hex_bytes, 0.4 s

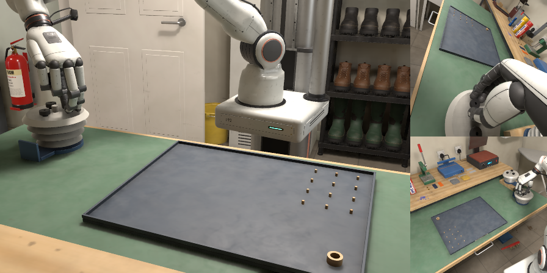R -344 320 1048, 0 100 0, 65 0 -76, 19, tips 21 41 177, 34 80 179, 9 83 178, -14 57 94, -30 55 85. Base. Camera 1263, 0 36 93, 100 0 0

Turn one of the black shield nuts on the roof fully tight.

800800800800800800FF48198FE7AB7E37C17D97F37697D98028027BF8068047D5800800800
